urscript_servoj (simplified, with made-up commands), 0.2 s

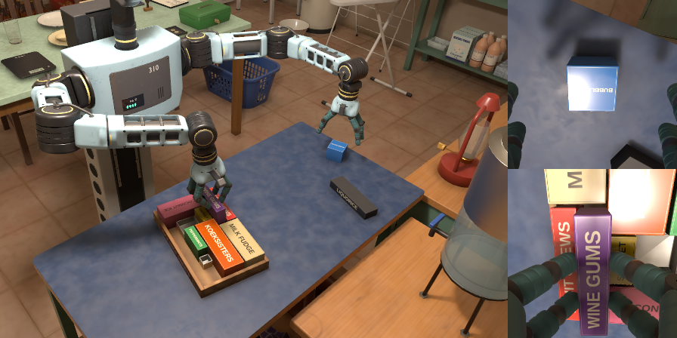R joints 106 26 -103 92 -75 77 -14, 492 -48 100, 4 10 -99, -22 -97 -11, 20, tips 18 -18 130, 19 19 130, -19 19 131, -19 -17 130. L joints 97 66 -94 72 -88 94 27, 515 468 97, 0 0 -100, 94 34 0, 112, tips 19 66 131, 19 -65 131, -19 -65 131, -19 65 131. Torso joints 614. Base. Camera 1195 -614 913, -55 56 -62, 69 73 5
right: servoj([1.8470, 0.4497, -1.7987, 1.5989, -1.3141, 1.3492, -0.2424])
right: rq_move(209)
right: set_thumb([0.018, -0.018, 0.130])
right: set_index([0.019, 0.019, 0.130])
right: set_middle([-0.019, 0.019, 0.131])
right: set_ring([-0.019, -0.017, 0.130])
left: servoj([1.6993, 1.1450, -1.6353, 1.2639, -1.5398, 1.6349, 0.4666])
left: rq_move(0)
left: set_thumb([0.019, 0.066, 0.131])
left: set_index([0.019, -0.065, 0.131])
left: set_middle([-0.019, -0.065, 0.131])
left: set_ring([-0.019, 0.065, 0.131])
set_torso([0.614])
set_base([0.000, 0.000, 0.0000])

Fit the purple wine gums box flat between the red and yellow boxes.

right: servoj([1.8386, 0.3604, -1.8289, 1.5244, -1.3246, 1.3989, -0.2339])
right: rq_move(243)
right: set_thumb([0.019, -0.008, 0.126])
right: set_index([0.019, 0.002, 0.124])
right: set_middle([-0.019, 0.002, 0.124])
right: set_ring([-0.019, -0.001, 0.124])
left: servoj([1.6987, 1.1437, -1.6353, 1.2597, -1.5399, 1.6345, 0.4637])
set_base([0.000, 0.000, -0.0002])
